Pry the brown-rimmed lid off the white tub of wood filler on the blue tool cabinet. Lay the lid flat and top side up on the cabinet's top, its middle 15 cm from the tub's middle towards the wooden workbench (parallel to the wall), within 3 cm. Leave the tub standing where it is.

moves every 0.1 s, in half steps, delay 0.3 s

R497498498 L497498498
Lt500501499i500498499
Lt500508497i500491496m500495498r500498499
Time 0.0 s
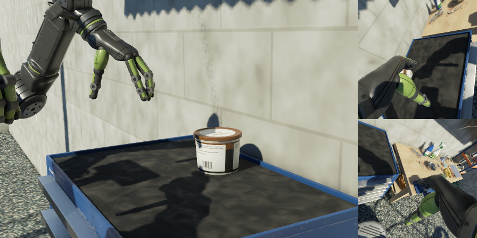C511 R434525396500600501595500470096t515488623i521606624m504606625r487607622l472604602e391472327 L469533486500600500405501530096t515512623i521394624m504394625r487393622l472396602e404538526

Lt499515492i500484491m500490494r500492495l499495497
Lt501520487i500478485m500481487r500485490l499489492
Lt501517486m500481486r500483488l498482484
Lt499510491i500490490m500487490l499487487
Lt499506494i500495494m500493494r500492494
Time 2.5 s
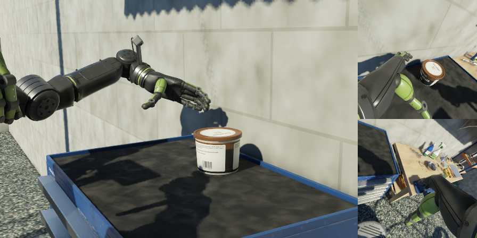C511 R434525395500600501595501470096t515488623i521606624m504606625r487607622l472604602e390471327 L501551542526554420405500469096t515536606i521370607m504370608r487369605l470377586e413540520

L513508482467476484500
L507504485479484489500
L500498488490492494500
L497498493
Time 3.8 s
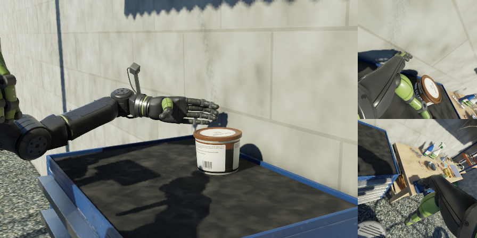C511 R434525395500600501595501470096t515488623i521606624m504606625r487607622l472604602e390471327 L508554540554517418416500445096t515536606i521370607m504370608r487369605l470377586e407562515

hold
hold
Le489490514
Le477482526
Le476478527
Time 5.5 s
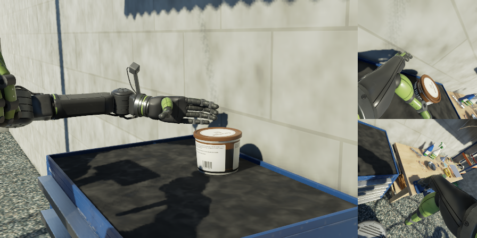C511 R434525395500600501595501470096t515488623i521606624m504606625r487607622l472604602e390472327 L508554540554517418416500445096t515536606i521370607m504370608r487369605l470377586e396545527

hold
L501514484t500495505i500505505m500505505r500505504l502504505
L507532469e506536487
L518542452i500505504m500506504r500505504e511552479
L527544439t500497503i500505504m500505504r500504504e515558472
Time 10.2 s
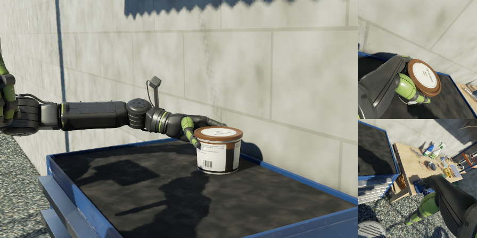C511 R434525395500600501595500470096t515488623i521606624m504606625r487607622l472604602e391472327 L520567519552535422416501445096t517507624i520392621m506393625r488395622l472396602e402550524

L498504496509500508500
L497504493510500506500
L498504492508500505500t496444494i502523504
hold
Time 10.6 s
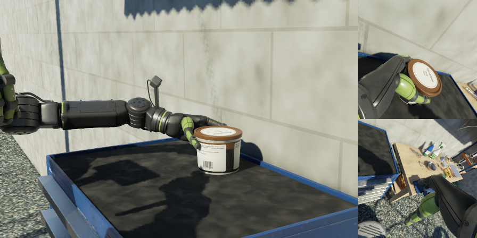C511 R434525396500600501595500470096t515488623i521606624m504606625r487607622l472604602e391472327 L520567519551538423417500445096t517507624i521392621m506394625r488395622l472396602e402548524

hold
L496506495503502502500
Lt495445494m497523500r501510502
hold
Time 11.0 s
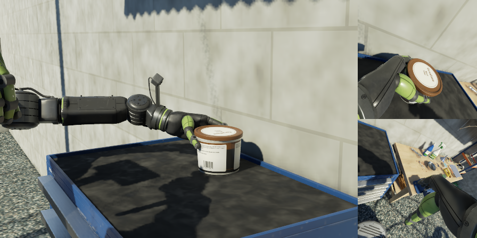C511 R434525395500600501595500470096t515488623i521606624m504606625r487607622l472604602e391472327 L520567519551541424417500444096t517506624i521392621m506393625r488396622l472396602e402547525

L499504494t495458499i501518504m498518501r501508502
L496502495t498486502i501506502m499506501r500503501
L494498499t501501500i500498499m501498499r500499500l500499499
Lt500503500i500496498m501496498r500496498l500497498
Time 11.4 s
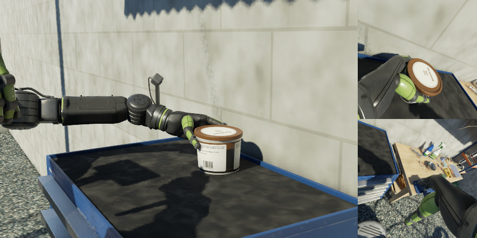C511 R434525396500600501595500470096t515488623i521606624m504606625r487607622l472604602e391472327 L521567519550541424417500445096t516506624i521392621m505393625r488396622l472396602e402547525

L495496497t500504499i500494496m500495497r500495497l500494496
L494492499507500504500t499515494i500483488m499486490r500484490l499487490
L494490501514500508500t499528482i500483489m499486490r500482488l498485487
L493484503520500513500t496521487m499487491l499489490
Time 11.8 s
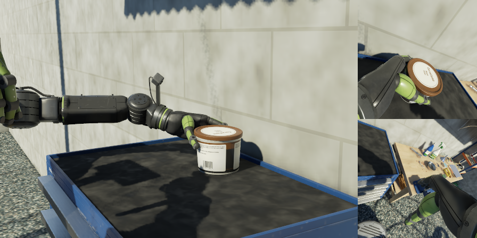C511 R434525395500600501595501470096t515488623i521606624m504606625r487607622l472604602e390472327 L520567519550542424416500445096t516511623i521388619m506390623r488392621l472393600e401546525

L491482504527500517500t497510492r500493494l500494494
L491480504531502519500t500503497i500500501m499497498
L493480503529502518500i500503503
L495480504530500516500
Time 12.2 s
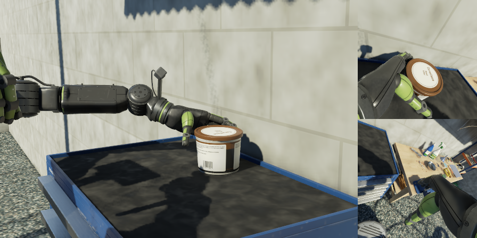C511 R434525395500600501595501470096t515488623i521606624m504606625r487607622l472604602e390472327 L519565520545557431416500445096t514533611i521371608m505374612r488374609l470378588e402536527

L496480500530500516500
L498480496529500518500
L500480493531500519500
L505482489532500517500
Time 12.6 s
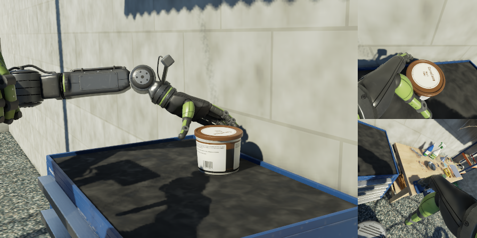C511 R434525395500600501595501470096t515488623i521606624m504606625r487607622l472604602e390472327 L518562522535576446416500445096t515533610i521374611m504373612r488373608l470378587e404534526

L507484485530500516500
L506490483529500518500
L507494481531500519500
L507496481531502519500
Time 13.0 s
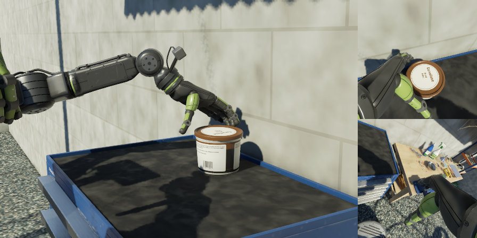C511 R434525395500600501595501470096t515488623i521606624m504606625r487607622l472604602e390472327 L519560520523591464417500445096t515533610i521374611m504373612r488373608l470378587e413537521

L507498481530502516500
L508502484530500516500
L507504485527500517500
L504502486520500513500
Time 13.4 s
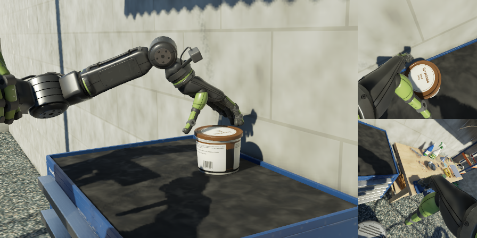C511 R434525395500600501595501470096t515488623i521606624m504606625r487607622l472604602e390471327 L521560517509599485416500445096t515533610i521374611m504373612r488373608l470378587e423537513

L501500491515500507500
hold
L497498498502500501500
hold
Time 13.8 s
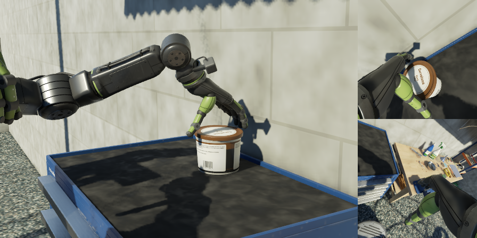C511 R434525395500600501595501470096t515488623i521606624m504606625r487607622l472604602e390471327 L522561516499600501417500445096t515533610i521374611m504373612r488373608l470378587e429536507

hold
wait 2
L497498501501500498500t500493505i500512509m500513509r500511509l502511510
L497500501500500496500t500488508
L497500501500500496500i500513509m500513509r500512509l501510509
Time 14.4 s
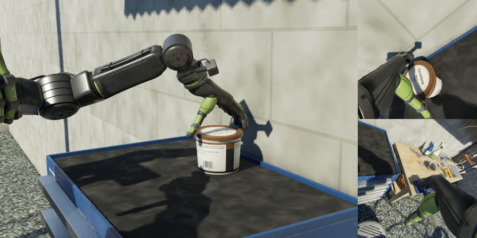C511 R434525395500600501595501470096t515488623i521606624m504606625r487607622l472604602e390471327 L522561515498600502417500445096t515533610i521374611m504373612r488373608l470378587e429536507

Lt500493504i500514507m500512506r500513507l500510508
Lt500497502i500501500m500511505r500512505l500506504
L495498497t500497502m500499499r500505503l500504503
Li500504502m500499500r500503501l500503502
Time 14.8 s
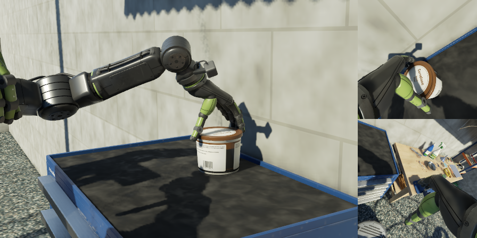C511 R434525396500600501595501470096t515488623i521606624m504606625r487607622l472604602e390471327 L522562516501600503417502445096t515521618i521387620m504387622r488387619l472390598e428537508

Lt500490502i499513505m500505500r500504501
Lt501478505i499521506m500511502
Lt501475506i499520505m500511502r500506502
Lt500474506i499522506m500515503r500507502l500502501
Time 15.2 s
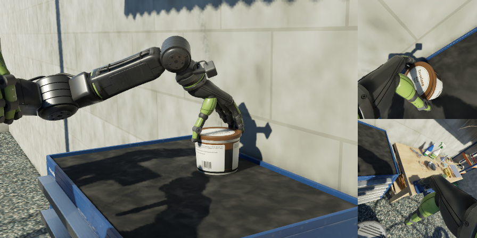C511 R434525395500600501595501470096t515488623i521606624m504606625r487607622l472604602e390471327 L522562516501600503417502445096t515518620i521389622m504390623r488393621l472396603e428537508

Lt500469505i499523506r501506501l500504502
Lt499468505m501514502r501504501l500504502
hold
hold
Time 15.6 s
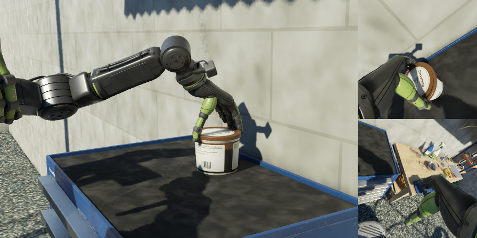C511 R434525395500600501595501470096t515488623i521606624m504606625r487607622l472604602e390471327 L522561516501600503417502445096t516517621i522391623m503392624r487395622l472399604e428537508

hold
L497494501t497469504i498525506m501515502r502506501
L497486501
L497472501497500501500
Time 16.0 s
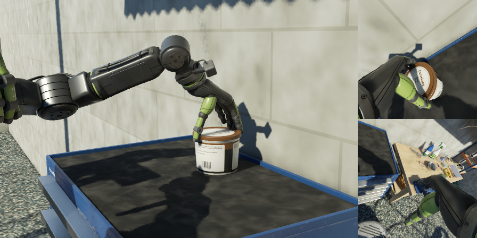C511 R434525395500600501595501470096t515488623i521606624m504606625r487607622l472604602e390471327 L522561516501600503417502445096t517516621i522390622m503391624r487394622l472401605e428537508

L497460498
L496460500497500501500t496470503r502507502
L497472498497500501500t495479503i498521506m502514502r502506501
L498484499t494488501i498516505m502511501r502505501
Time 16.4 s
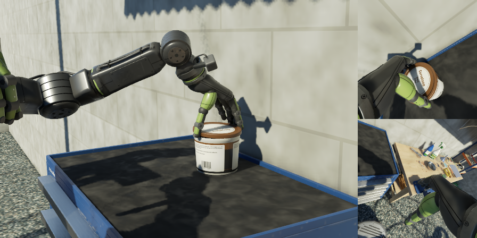C511 R434525396500600501595501470096t515488623i521606624m504606625r487607622l472604602e390471327 L522557516500600501417501445096t517516622i522390622m503390624r487393621l472401605e429535507

Lt493493500i498514505m502510501r502503501
Lt495497499i497512504m502509501r502502501
L497496498t497494500i497513504m501510501r502504501
L497496493t500481504i497517505m501512502r501506502
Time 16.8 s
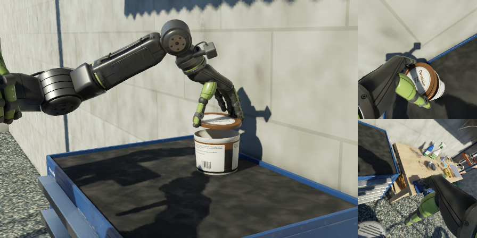C511 R434525395500600501595501470096t515488623i521606624m504606625r487607622l472604602e390471327 L522553516500600500417500445096t514516621i522389622m504390624r488392621l472401605e430533506

L507496478t501468505i497522505m501514501r501507502
L518496457t501468505r501507502
L531498432502500501500r501506501
L541500412
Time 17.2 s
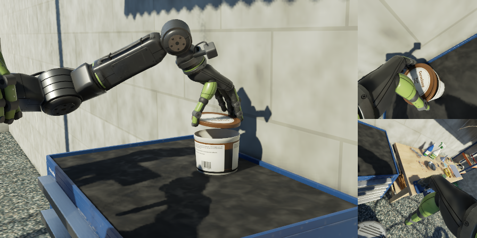C511 R434525396500600501595501470096t515488623i521606624m504606625r487607622l472604602e390471327 L523553514500600500417500445096t514517620i522392623m504392625r488394622l472401605e431533505

L544502403
L542510406503500499500
L537532419r502508502
L528554433502500501500
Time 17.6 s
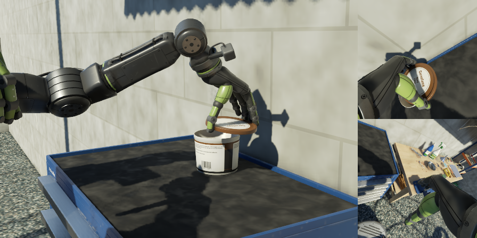C511 R434525395500600501595501470096t515488623i521606624m504606625r487607622l472604602e390471327 L532554497499600500417499445096t515516621i522391623m504391624r487394622l472401605e440532492

L515570460
L504578482
L498570496503500499500
L496552500
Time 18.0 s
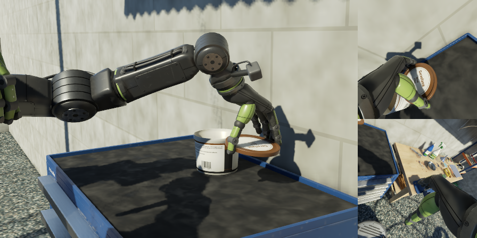C511 R434525395500600501595501470096t515488623i521606624m504606625r487607622l472604602e390471327 L540565483498600502416499445096t516515621i522391623m504391624r487394622l472401605e445534480

L496532500
L497520498
L497510498t496471503i496523506m502517502
L496506500
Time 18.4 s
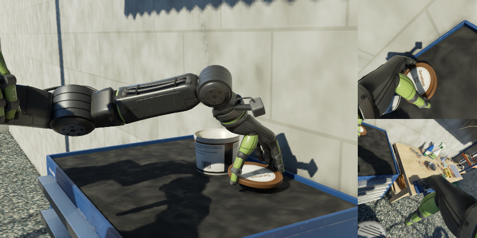C511 R434525396500600501595501470096t515488623i521606624m504606625r487607622l472604602e390471327 L540578483498600503416500445096t516515622i522390623m504390624r487393622l472401605e444541480

L496502500
Lt495480503i497519506m502514502r502507502
Lt494489501i497514505m502512502r503506502
Lt494494500i497511504m502510502
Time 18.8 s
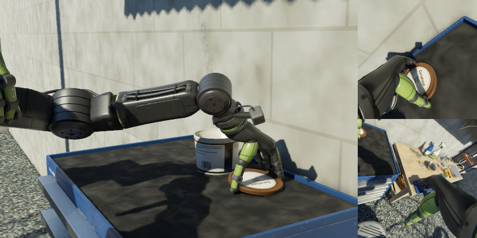C511 R434525395500600501595501470096t515488623i521606624m504606625r487607622l472604602e390471327 L540580483498600503416500445096t517515622i522389622m504390624r487393622l472401605e444542480

Lt495497499m502509502r502505501
Lt497494500i497511504m502509501r501505501
Lt497496501i499505501m501504500r500502500
Lt501498501i500498499m500498499r500499500
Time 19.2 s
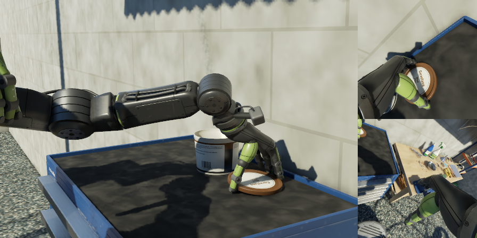C511 R434525395500600501595501470096t515488623i521606624m504606625r487607622l472604602e390471327 L540580483498600503416500445096t513517620i521390623m504391625r488393622l472401605e444542480

Lt501501500i500496498m500496498r500496499l500498499
Lt502502499i500494497m500495498r500495498l500495497
Lt501506497i500489493m500490493r500488493l501491495
Lt502512493i500488491m500488491r500487490l500487491
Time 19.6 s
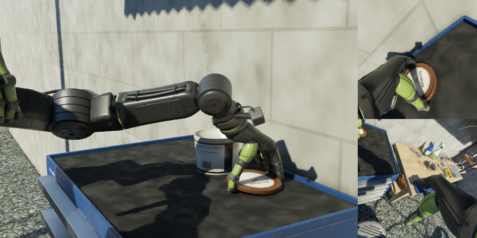C511 R434525395500600501595501470096t515488623i521606624m504606625r487607622l472604602e390471327 L540580483498600503416500445096t514519620i522389622m504389624r488392622l472401605e444542480

Lt500509495i500492494m500491493r500490492l499486489
Lt497504496i499498497r500494495l499490492
Lt499500499m500500499l499494494
hold
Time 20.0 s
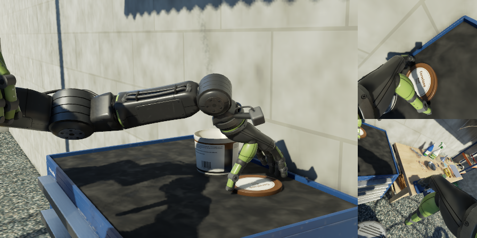C511 R434525395500600501595501470096t515488623i521606624m504606625r487607622l472604602e390471327 L540580483498600503416500445096t515529614i522377614m504378615r488379613l472387596e444542480

L497494498t502500500l500499499
L497492498e503490499
L496486500
L494478501
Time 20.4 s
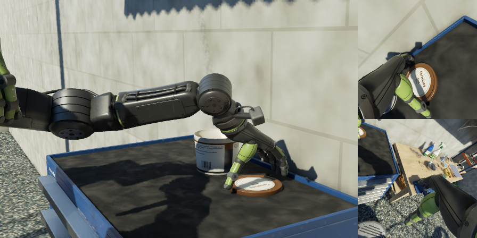C511 R434525395500600501595501470096t515488623i521606624m504606625r487607622l472604602e390471327 L540580483498600503416500445096t514529613i521378613m504378614r488376611l471383592e444542480

L494464499
L492444497
L486428496
L479416492
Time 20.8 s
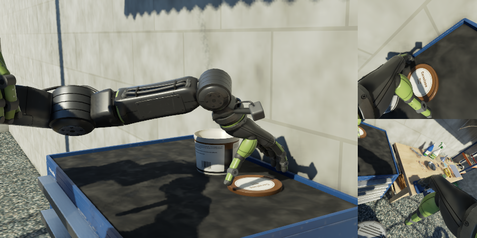C511 R434525395500600501595501470096t515488623i521606624m504606625r487607622l472604602e390471327 L540576483498600503416500445096t515529613i521378613m504378614r488376611l471381590e444539481

L470412488
L459416486
L459432486
L467456489
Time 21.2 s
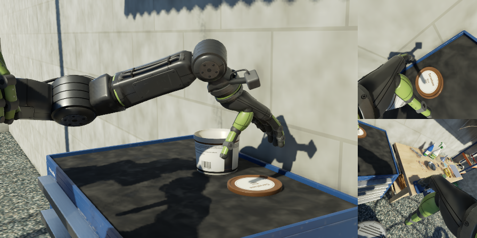C511 R434525395500600501595501470096t515488623i521606624m504606625r487607622l472604602e390471327 L536559481499600503416500445096t515529613i521378613m504378614r488376611l471381590e444534483

L479478492
hold
L497496498
hold
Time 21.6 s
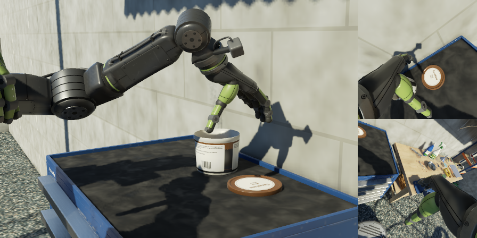C511 R434525395500600501595501470096t515488623i521606624m504606625r487607622l472604602e390471327 L529549479499600503417500445096t515529613i521378613m504378614r488376611l471381590e443532487

hold
hold
hold
hold
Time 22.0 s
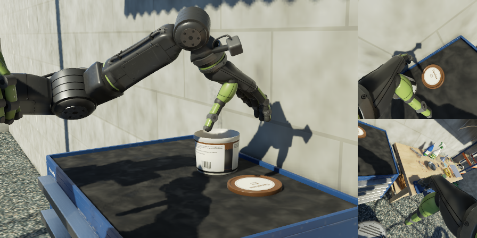C511 R434525395500600501595501470096t515488623i521606624m504606625r487607622l472604602e390471327 L529549479498600503417500445096t515529613i521378613m504378614r488376611l471381590e443532486

hold
hold
hold
hold
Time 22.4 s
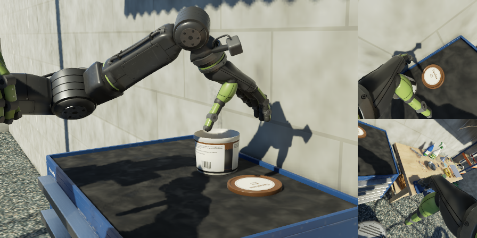C511 R434525395500600501595501470096t515488623i521606624m504606625r487607622l472604602e390471327 L529549479498600503416500445096t515529613i521378613m504378614r488376611l471381590e443532486

hold
hold
hold
hold
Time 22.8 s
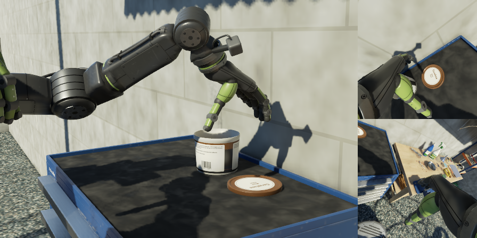C511 R434525395500600501595501470096t515488623i521606624m504606625r487607622l472604602e390471327 L529549479498600503416500445096t515529613i521378613m504378614r488376611l471381590e443532486

done
